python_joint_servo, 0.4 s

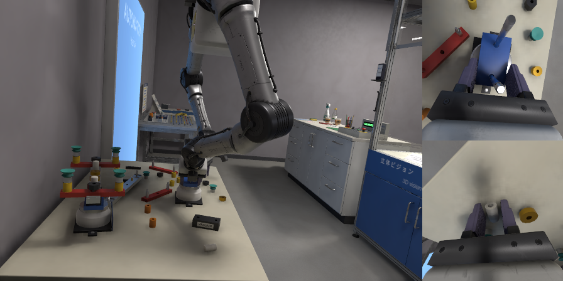R joints 6 54 -111 92 -17 -39 -41, -33 -360 14, 0 0 -100, 39 92 0, 30. L joints -25 18 -54 98 22 -38 129, 50 -37 86, 0 -65 -76, -100 0 0, 52. Torso joints 692. Base. Camera 134 1086 439, -13 -98 -18, -99 11 10
right.servo_j([0.109, 0.945, -1.937, 1.601, -0.300, -0.686, -0.724])
right.gripper.move(0.030)
left.servo_j([-0.434, 0.323, -0.937, 1.711, 0.392, -0.659, 2.245])
left.gripper.move(0.052)
torso.move(0.692)
base.move(0.000, 0.000, 0.000)

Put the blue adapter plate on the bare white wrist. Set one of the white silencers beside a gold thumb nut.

right.servo_j([0.108, 0.943, -1.937, 1.597, -0.300, -0.684, -0.723])
left.servo_j([-0.429, 0.321, -0.940, 1.697, 0.399, -0.649, 2.239])
left.gripper.move(0.063)
torso.move(0.693)
